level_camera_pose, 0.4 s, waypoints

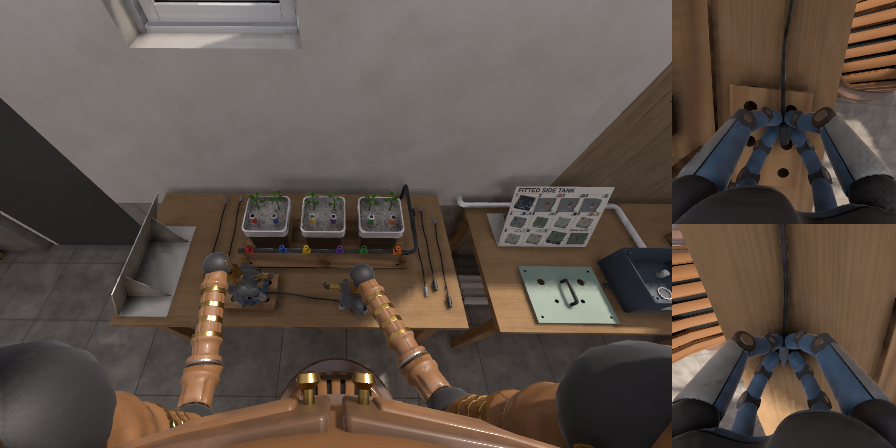R 65 1110 337, -6 100 1, 81 4 59, 20, tips 0 -16 179, 15 1 180, -1 24 178, -23 0 178. L -287 1050 355, 24 97 2, 74 -17 -65, 18, tips 0 15 179, 16 -2 179, 2 -23 178, -23 2 178. Base. Head 0 57. Camera 1116, 0 84 54, 100 0 0
R516777334494600501581504559020t500500500i500500500m500500500r500500500 L428763339524597502574483435018t500500500i500500500m500500500r500500500 B500500500 E500500

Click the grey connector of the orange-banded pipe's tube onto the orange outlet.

R517778334494600501581505559000t500530480i460499468m501461473r539500473 L428762339524597502574483435003t500494497i490501495m498508497r507498497
